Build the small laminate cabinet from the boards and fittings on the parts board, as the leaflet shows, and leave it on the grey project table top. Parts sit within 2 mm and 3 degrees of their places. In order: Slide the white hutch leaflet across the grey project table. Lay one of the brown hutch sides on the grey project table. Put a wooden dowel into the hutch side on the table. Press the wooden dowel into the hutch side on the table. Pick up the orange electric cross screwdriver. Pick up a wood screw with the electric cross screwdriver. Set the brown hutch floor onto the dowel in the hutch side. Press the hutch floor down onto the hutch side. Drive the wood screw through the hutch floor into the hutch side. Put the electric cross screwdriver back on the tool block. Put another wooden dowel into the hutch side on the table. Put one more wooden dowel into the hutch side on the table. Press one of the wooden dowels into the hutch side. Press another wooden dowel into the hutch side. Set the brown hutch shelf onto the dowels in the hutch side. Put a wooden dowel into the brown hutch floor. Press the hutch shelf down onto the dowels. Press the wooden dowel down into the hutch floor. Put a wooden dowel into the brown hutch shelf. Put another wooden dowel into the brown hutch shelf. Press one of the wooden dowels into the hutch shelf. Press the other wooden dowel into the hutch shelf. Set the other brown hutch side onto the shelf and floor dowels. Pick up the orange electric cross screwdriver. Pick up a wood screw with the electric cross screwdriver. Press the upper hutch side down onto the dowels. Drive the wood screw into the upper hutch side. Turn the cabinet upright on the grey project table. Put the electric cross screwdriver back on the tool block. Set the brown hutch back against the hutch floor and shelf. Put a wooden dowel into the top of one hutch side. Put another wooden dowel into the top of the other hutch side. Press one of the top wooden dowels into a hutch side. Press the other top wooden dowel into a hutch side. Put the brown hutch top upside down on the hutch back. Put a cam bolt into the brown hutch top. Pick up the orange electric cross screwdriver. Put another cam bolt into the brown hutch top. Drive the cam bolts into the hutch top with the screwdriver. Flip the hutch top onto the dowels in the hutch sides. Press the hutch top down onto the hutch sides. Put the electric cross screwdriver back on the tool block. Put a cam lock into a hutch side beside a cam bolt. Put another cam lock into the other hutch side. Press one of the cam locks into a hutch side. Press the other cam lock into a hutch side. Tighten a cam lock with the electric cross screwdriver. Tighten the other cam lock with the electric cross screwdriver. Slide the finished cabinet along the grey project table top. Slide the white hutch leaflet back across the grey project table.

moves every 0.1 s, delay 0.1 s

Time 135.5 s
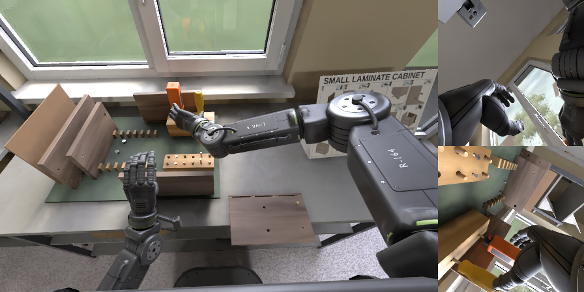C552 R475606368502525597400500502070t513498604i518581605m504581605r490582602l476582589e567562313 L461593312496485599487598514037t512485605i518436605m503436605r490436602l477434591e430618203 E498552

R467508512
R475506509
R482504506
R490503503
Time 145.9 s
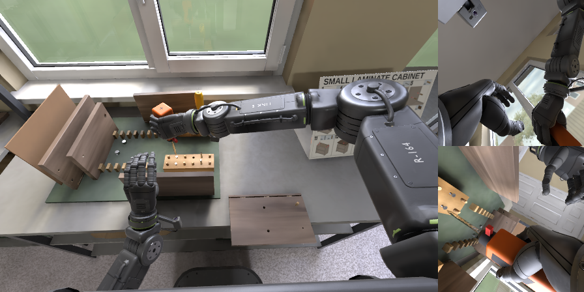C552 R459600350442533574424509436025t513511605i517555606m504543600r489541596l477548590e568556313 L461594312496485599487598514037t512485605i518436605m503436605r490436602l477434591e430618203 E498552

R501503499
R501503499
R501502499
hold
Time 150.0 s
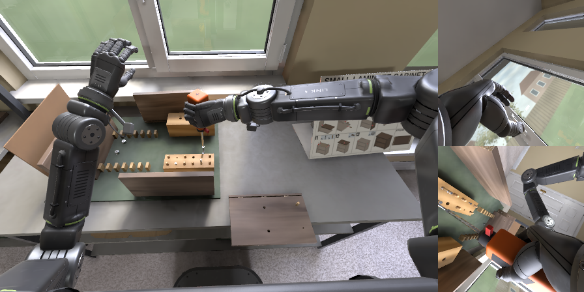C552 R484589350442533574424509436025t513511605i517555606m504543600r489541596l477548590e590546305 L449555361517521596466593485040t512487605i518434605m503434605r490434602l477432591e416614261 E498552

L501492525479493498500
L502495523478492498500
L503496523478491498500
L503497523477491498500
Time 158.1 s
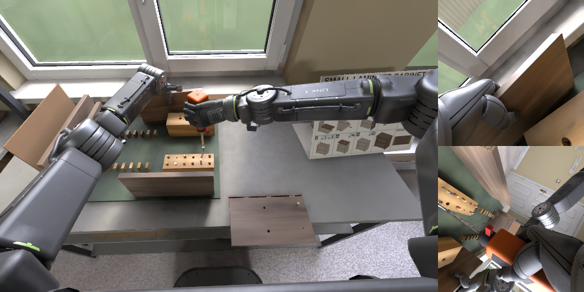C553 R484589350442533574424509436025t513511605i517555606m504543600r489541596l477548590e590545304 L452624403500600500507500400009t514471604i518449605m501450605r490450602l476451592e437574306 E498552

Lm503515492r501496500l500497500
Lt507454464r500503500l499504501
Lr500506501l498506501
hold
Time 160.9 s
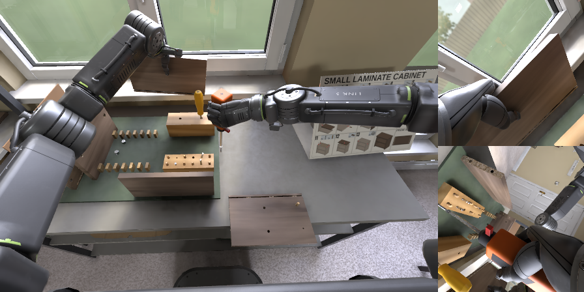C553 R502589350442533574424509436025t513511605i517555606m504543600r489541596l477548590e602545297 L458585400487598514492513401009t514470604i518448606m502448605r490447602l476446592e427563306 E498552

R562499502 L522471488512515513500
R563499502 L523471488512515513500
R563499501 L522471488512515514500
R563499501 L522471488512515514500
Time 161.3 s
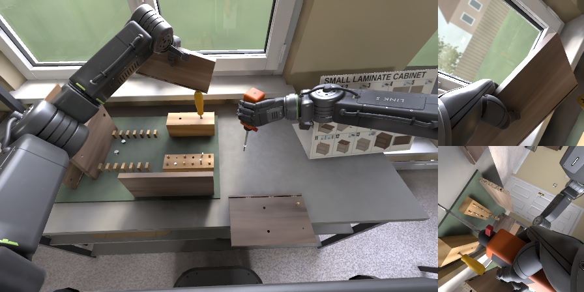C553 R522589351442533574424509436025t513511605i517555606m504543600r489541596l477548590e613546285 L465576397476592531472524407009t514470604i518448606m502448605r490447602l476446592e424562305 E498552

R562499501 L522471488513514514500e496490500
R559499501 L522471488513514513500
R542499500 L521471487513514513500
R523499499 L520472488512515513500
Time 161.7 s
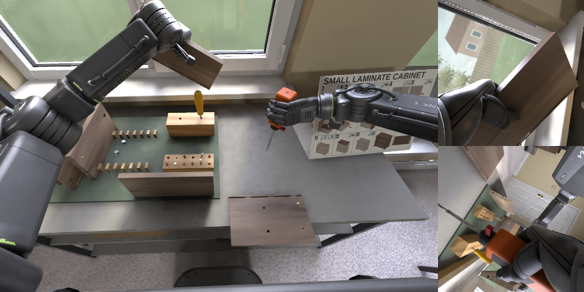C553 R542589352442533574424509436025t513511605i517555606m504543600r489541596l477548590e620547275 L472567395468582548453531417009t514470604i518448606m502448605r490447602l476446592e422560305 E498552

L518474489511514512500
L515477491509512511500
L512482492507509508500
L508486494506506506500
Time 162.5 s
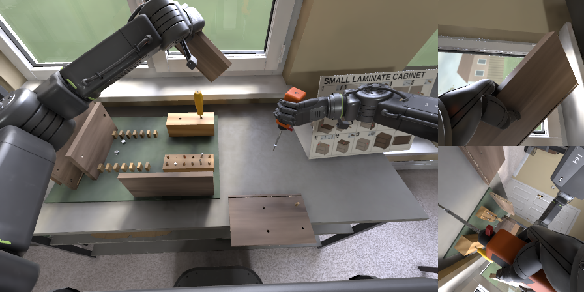C553 R546589352442533574424509436025t513511605i517555606m504543600r489541596l477548590e622548272 L480556391466566567433532433009t515470604i518448606m502448605r490447602l475446592e421556305 E498552

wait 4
R498498498 L498498498
hold
hold
hold
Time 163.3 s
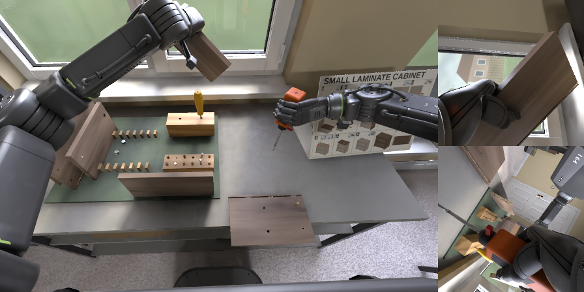C553 R546589352442533574424509436025t513511605i517555606m504543600r489541596l477548590e622548272 L480556391466566567432532434009t515470604i518448606m502448605r490447602l476446592e421556305 E498552

hold
B498499500
B493496500
R499498498 L499498497 B484491500
B475486500
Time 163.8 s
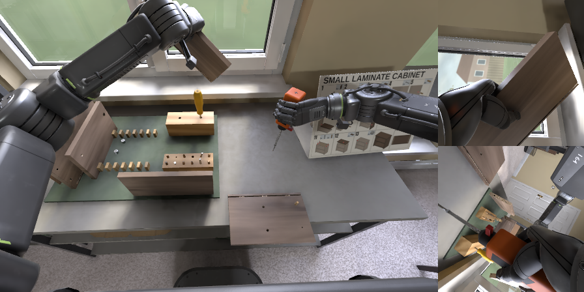C553 R546589352442533574424509436025t513511605i517555606m504543600r489541596l477548590e622548272 L480556391466566566433532433009t515470604i518448606m502448605r490447602l475446592e421556305 E498552

B467482500
B460478500
B454474500
B448471500
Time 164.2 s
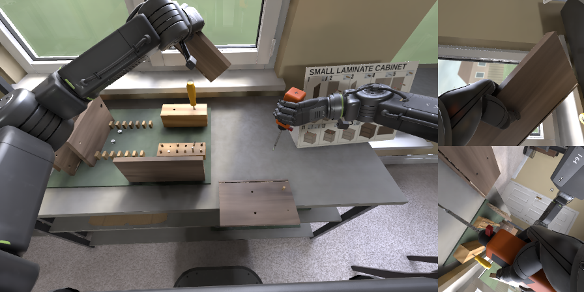C553 R546589352442533574424509436025t513511605i517555606m504543600r489541596l477548590e621548274 L480556391466566567433532434009t515470604i518448606m502448605r490447602l475446592e419556307 E498552

B444469500
B440467501
B438466501
B437465500
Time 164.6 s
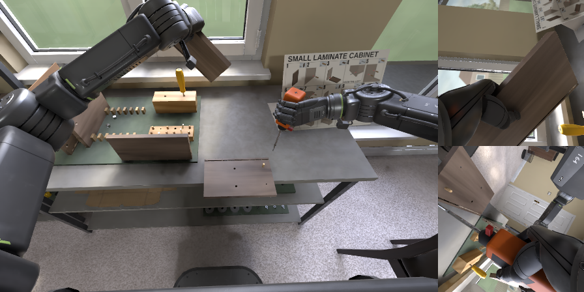C553 R546589352442533574424509436025t513511605i517555606m504543600r489541596l477548590e620548275 L480556391466566567433532433009t515470604i518448606m502448605r490447602l476446592e419556308 E498552

B437465500
B439466500
B442468500
B446470500
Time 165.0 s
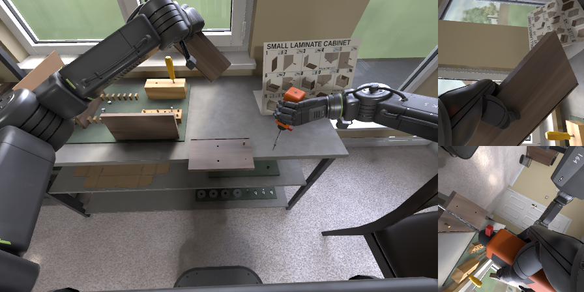C552 R546589352442533574424509436025t513511605i517555606m504543600r489541596l477548590e619548276 L480556392466566567432532434009t515470604i518448606m502448605r490447602l476446592e419556308 E498552

B450472500
B456476500
B463480500
B472484500
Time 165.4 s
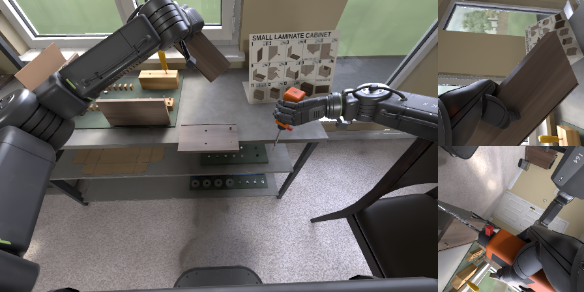C552 R545589353442533574424509436025t513511605i517555606m504543600r489541596l477548590e620548275 L480556392466566567432532434009t515470604i518448606m502448605r490447602l476446592e419556308 E498552

B480488501
B488493501
hold
hold
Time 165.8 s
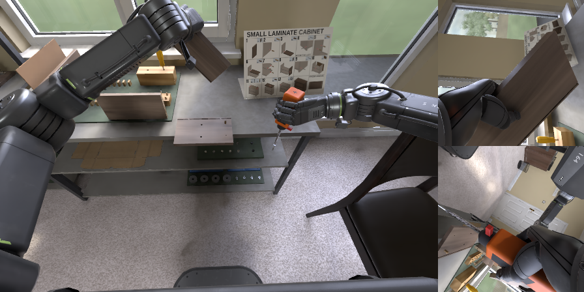C552 R545589353442533574424509436025t513511605i517555606m504543600r489541596l477548590e621548274 L479556392466566567432532433009t515470604i518448606m502448605r490447602l476446592e420556306 E498552

hold
hold
hold
hold
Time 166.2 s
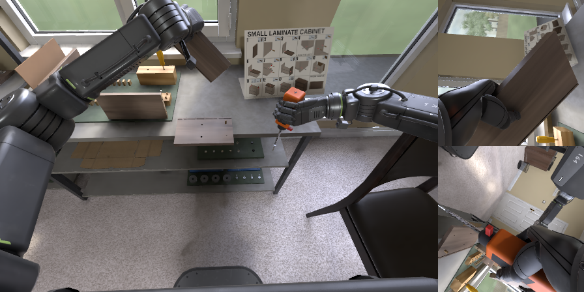C553 R546589352442533574424509436025t513511605i517555606m504543600r489541596l477548590e622548272 L480556391466566567433532433009t515470604i518448606m502448605r490447602l475446592e421556305 E498552

hold
hold
L506509495504505504500
L513519492509509509500
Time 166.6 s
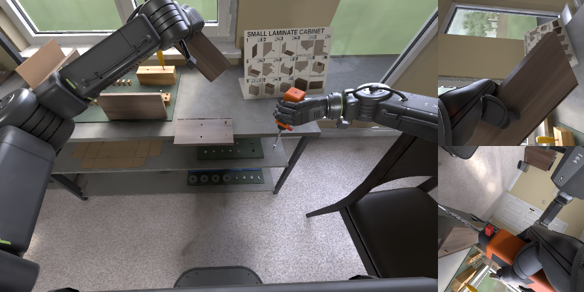C553 R546589352442533574424509436025t513511605i517555606m504543600r489541596l477548590e622548273 L480556391466566567432532434009t515470604i518448606m502448605r490447602l475446592e421556305 E498552

L518528489512513513500
L519530489513514514500
L520531489513515514500
L520532489513515514500
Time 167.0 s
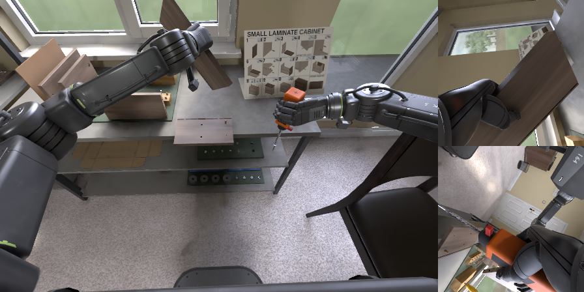C553 R546589352442533574424509436025t513511605i517555606m504543600r489541596l477548590e622548273 L486565389468552579420529448009t515470604i518448606m502448605r490447602l475446592e419562304 E498552

L520532488513515514500
L519532489513515514500
L520531489513515514500
L519531490512515514500
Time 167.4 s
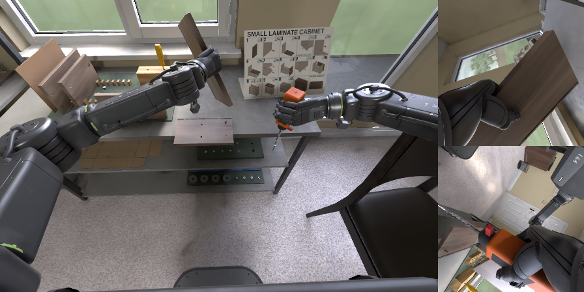C553 R546589352442533574424509436025t513511605i517555606m504543600r489541596l477548590e622548273 L493575387475535590408522466009t515469604i518448606m502448605r490447602l476446592e418569302 E498552

L519532490512515514500
L519531490513515514500
L519531490513515513500
L518531490513515513500
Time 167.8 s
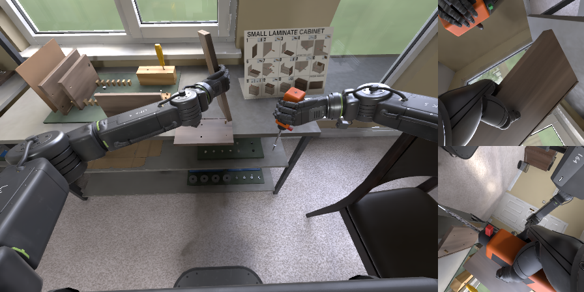C553 R546589352442533574424509436025t513511605i517555606m504543600r489541596l477548590e622548273 L500586384487518598402509485009t515469604i518448606m502448605r490447602l476446592e419576300 E498552

L517528491511514512500
L514524492510512511500e506512497
L511517493508509508500e506509498
L507512495506506506500e505508498
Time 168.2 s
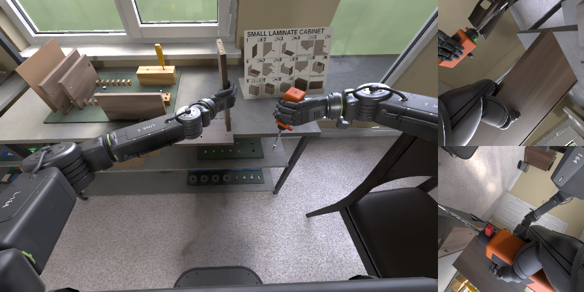C553 R546589352442533574424509436025t513511605i517555606m504543600r489541596l477548590e622548273 L506595382501504600400497501009t515469604i518447606m502448605r490447602l476446592e420582298 E498552

L504507496
L501502498502502502500
L500500498
hold
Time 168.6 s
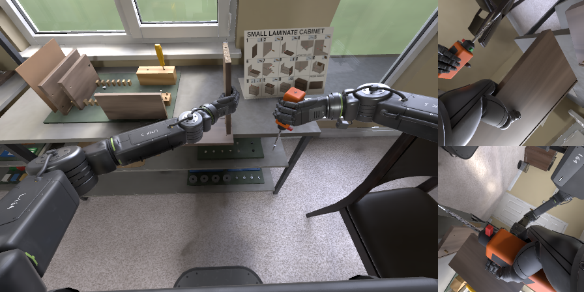C553 R546589352442533574424509436025t513511605i517555606m504543600r489541596l477548590e622548273 L508597381505500600400492505009t515469604i518447606m502448605r490447602l476446592e421584297 E498552

hold
L499505499503500501500
L499512499505501502500
L500516499506501502500
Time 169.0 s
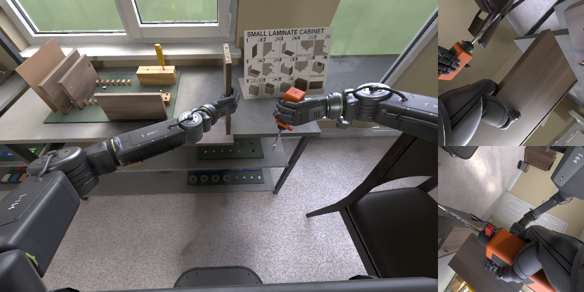C553 R546589352442533574424509436025t513511605i517555606m504543600r489541596l477548590e622548273 L508599381506499600401491505009t515469604i518447606m502448605r490447602l475446592e422585297 E498552

L500516499506501502500
L499512498505500501500
L499509498504500501500
R499498498 L499504498
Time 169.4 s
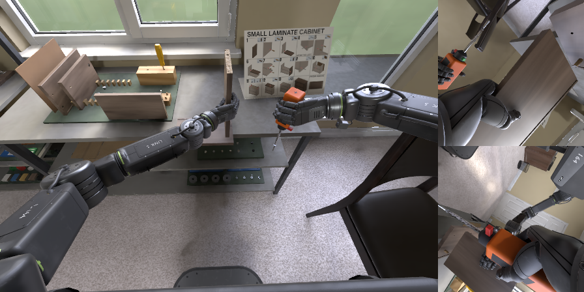C553 R546589352442533574424509436025t513511605i517555606m504543600r489541596l477548590e622548273 L509604381507493600401489506009t515469604i518447606m502448605r490447602l475446592e424592293 E498552

hold
L499499499
L499499499501500500500
hold
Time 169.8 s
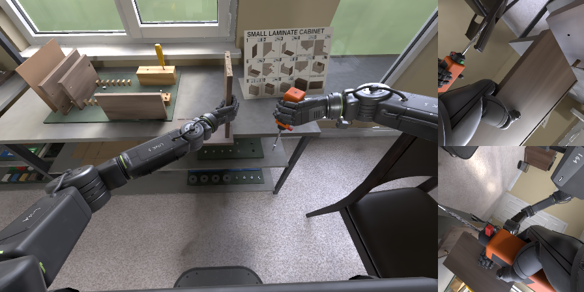C553 R546589352442533574424509436025t513511605i517555606m504543600r489541596l477548590e622548273 L509605381507492599401489506009t515469604i518447606m502448605r490447602l475446592e425595292 E498552

L499498498
hold
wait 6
L499500499
L499502499
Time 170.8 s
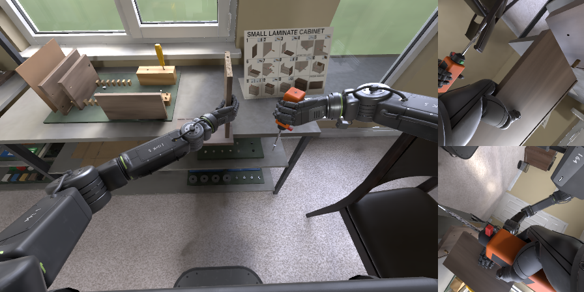C553 R546589352442533574424509436025t513511605i517555606m504543600r489541596l477548590e622548273 L509605381507492599401488506009t515469604i518447606m502448605r490447602l475446592e425595292 E498552

L500503499500500500500
L500503499
L500503499
L499503499
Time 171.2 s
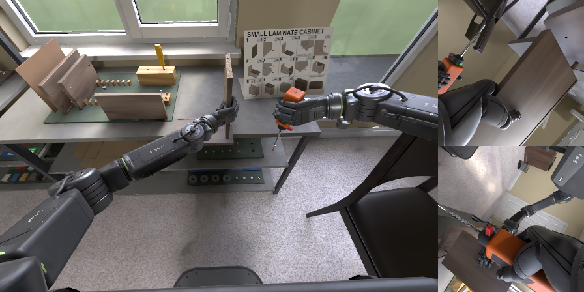C553 R546589352442533574424509436025t513511605i517555606m504543600r489541596l477548590e622548273 L509607382507492599401488506009t515469604i518447606m502448605r490447602l475446592e426596291 E498552

L499502499
L499502498
L499501498
L499501498
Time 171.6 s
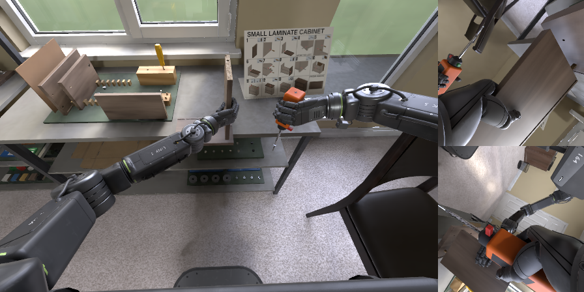C553 R546589352442533574424509436025t513511605i517555606m504543600r489541596l477548590e622548273 L509608382507492599401488506009t515469604i518447606m502448605r490447602l475446592e427598290 E498552

hold
L499500499
hold
hold
L499500499t504463476i498525488m501512494l500501500
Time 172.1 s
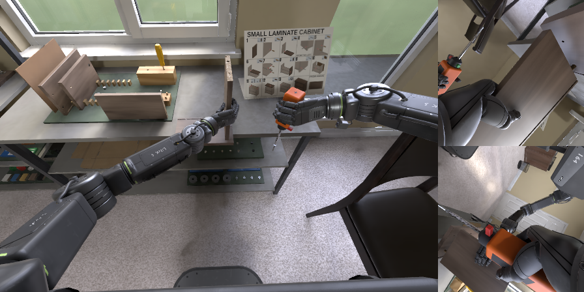C552 R546589352442533574424509436025t513511605i517555606m504543600r489541596l477548590e621548273 L509609382507492599401488506009t515469604i518447606m502448605r490447602l476447592e428599290 E498552

Lt501486494i499509497m500504498l500501500
Lt500501500i500499500m500499500r500499500l500499500
Li500499500r500498500l500498500
Lt500501500i500499500m500499500r500497500l500497500
Lt500501500i500498500m500498500r500497500l500496500
Lt500506500i500496500m500495500r500495500l500494500
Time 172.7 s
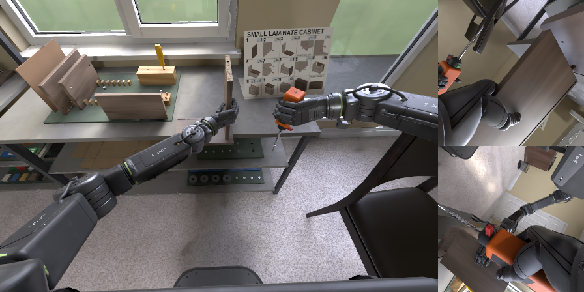C552 R546589352442533574424509436025t513511605i517555606m504543600r489541596l477548590e621548273 L509609382507492599401488506014t515472604i518445606m502446606r490445602l476445592e428599290 E498552

Lt499513500i500491499m500490499r500490500l500491500
Lt498514500i500490499m500488499r500490500l500489500
Li500494499m501493499r500492500l501493500
Lm501498500r500497500
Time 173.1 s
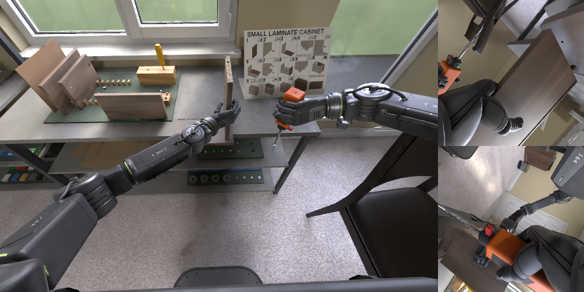C552 R546589352442533574424509436025t513511605i517555606m504543600r489541596l477548590e621548273 L509609382507492599401488506034t514483604i518436606m502437605r490435602l476435592e428599290 E498552

Lr500501500
hold
hold
L500499481
L500499463
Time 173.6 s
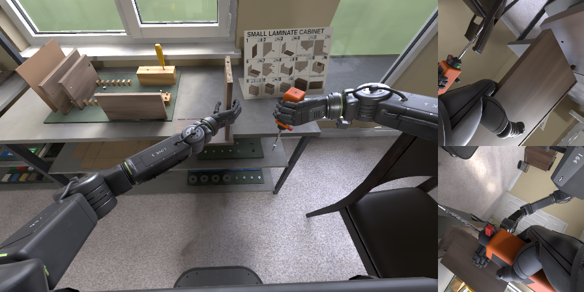C552 R546589352442533574424509436025t513511605i517555606m504543600r489541596l477548590e621548273 L509609382507492599401488506040t513487604i518434605m503435605r490434602l477432592e428599290 E498552

L500499453
L500499455
L500499465e485498494
L501499475500500500500e490498497
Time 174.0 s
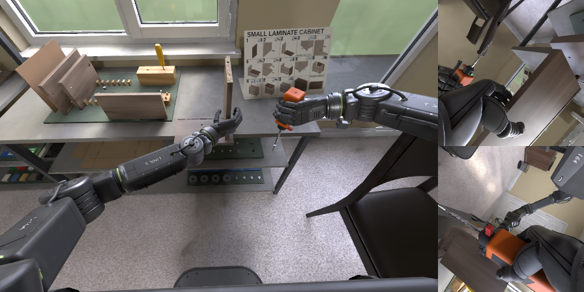C552 R546589352442533574424509436025t513511605i517555606m504543600r489541596l477548590e622548273 L509609370507492599401488506040t513487604i518434605m503435605r490434602l477432592e421599287 E498552

L500498485e495498499
L500499492
hold
L499499498
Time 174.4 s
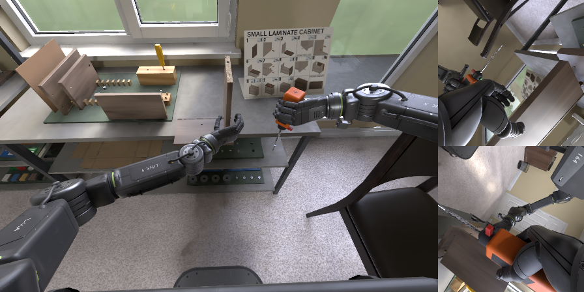C552 R546589352442533574424509436025t513511605i517555606m504543600r489541596l477548590e621548273 L509609363507492599401488506040t513487604i518434605m503435605r490434602l477432592e418598286 E498552

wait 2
Lt503498501i500497500m501499500
Lt525485499i500486500m500489502r500496501
Lt541467488i502462490m500467500r499486500l498493498
Lt539451473i504455481m500451490r497466495l494481493
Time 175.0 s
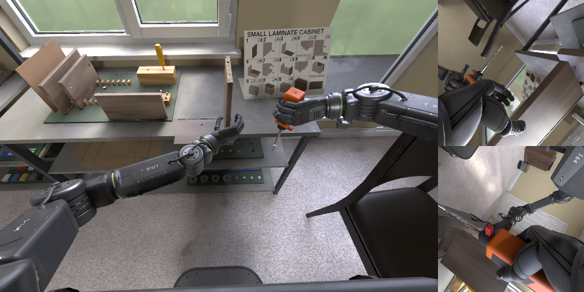C552 R546589352442533574424509436025t513511605i517555606m504543600r489541596l477548590e622548273 L509609363507492599401488506041t521484605i518429605m503431606r490433602l477432592e418598286 E498552

Lt515445463i504465479m501454481r497457486l492473487
Lt490454467i502484488m501472482r497463481l493476484
Lt487474481i501493493l496486489
Lt492491494i499500500m500497497l498495495
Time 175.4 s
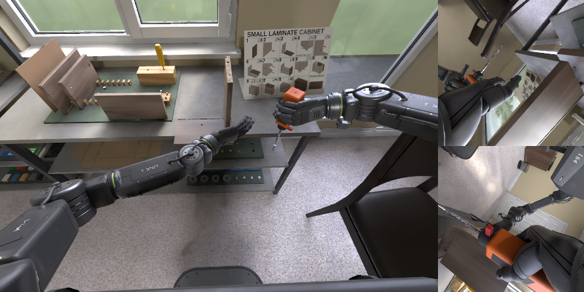C552 R546589352442533574424509436025t513511605i517555606m504543600r489541596l477548590e621548273 L509609363507492599401488506030t557423569i522383585m504377591r486388591l469405580e418598286 E498552

Lt499505504i494518515m499514510r500505504l499500500
Lt496518510i491546524m499559516r502538517l501515509
Lt488530510i494567518m501583489r504574502l508550509
Lt477536503i498555506m502567465r505573469l513564484
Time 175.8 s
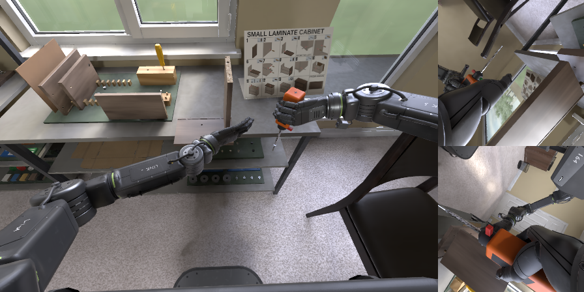C552 R546589352442533574424509436025t513511605i517555606m504543600r489541596l477548590e621548273 L509609363507492599401488506009t547420569i516401599m503397602r486393594l467404578e418598286 E498552

Lt476532496m503530464r504543456l510546466
Lt484519496i500511498r502512469l508517468
Lt492509497m500502494
Lt496504498i500502499m500500496
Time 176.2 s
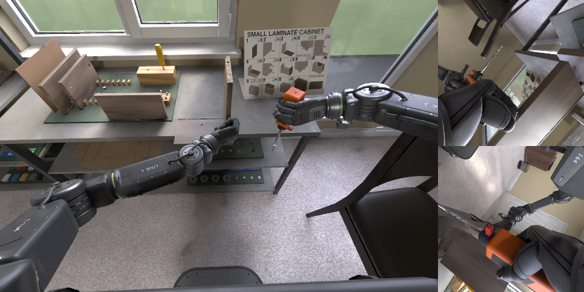C552 R546589352442533574424509436025t513511605i517555606m504543600r489541596l477548590e622548273 L509609363507492599401488506000t522459570i514455606m505463567r491466559l480468555e418598286 E498552

L500486496497498498500t499501499l500500498
L500464491492496495500t499502499i501503499
L501446488487493492500i500501500m500500499
L501440487484492491500
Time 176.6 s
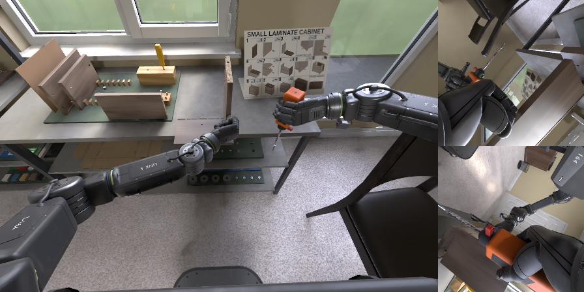C552 R546589352442533574424509436025t513511605i517555606m504543600r489541596l477548590e622548273 L509605362505495600401491504000t519462568i514458605m505463563r492467556l481468550e417596287 E498552

L501444490482491490500i500501500
L500450494482491490500
L500456498482490489500e510471520
L500461501482490489500
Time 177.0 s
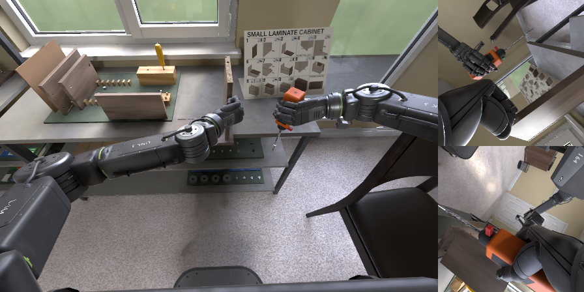C552 R546589352442533574424509436025t513511605i517555606m504543600r489541596l477548590e621548273 L510587359495514599400501495000t518463568i514459605m505463562r492467555l481468550e417584295 E498552

L500464503482489489500i500501500
L500467505482489488500
L500469506483489488500
L500471507483489488500
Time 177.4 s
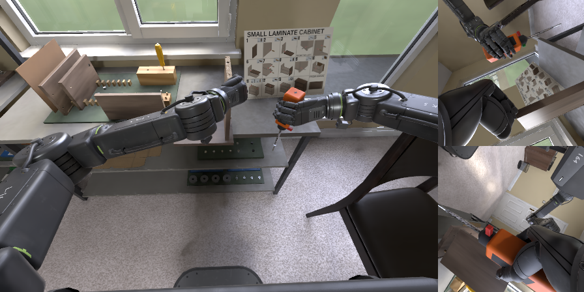C552 R546589352442533574424509436025t513511605i517555606m504543600r489541596l477548590e621548273 L510576360487535593402512482000t518463568i514460605m505463562r492467555l481468550e421576301 E498552

L499473508483489488500
L499475510483488488500
L499477511484488487500
L499479512484488487500e517483509
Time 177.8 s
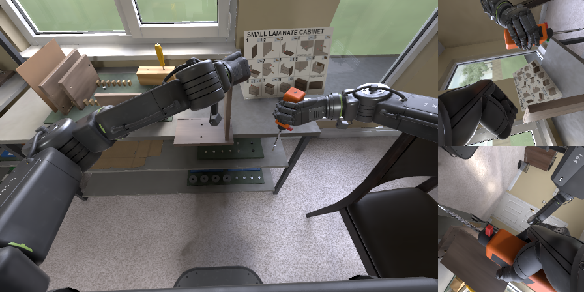C552 R546589352442533574424509436025t513511605i517555606m504543600r489541596l477548590e621548273 L509568363482555581408520466000t518463568i514460605m505463562r492467555l481468550e427571305 E498552

L499482512484489487500e515478509
L498484513484489487500e510473508
L498486514484488487500e509472507
L497488516484488486500e509472506
